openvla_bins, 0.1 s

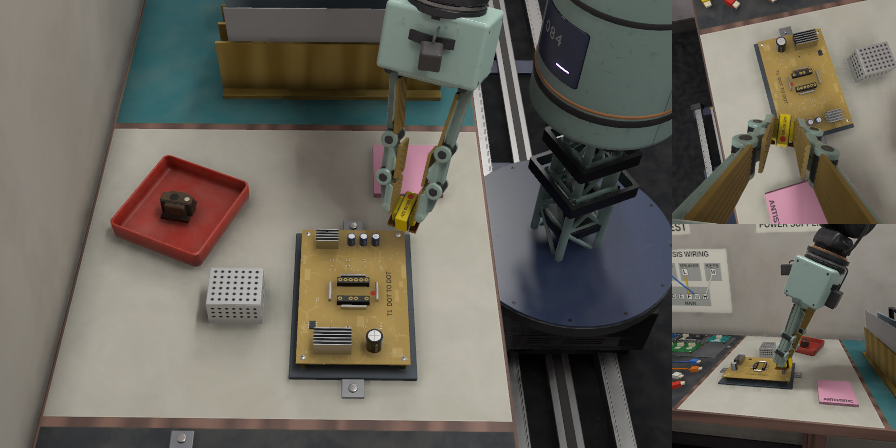R 90 -35 1137, -14 87 47, -92 -29 27, 28. Base. Camera 941, 0 -66 -75

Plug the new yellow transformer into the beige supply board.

125 131 125 129 136 139 24 128 128 128
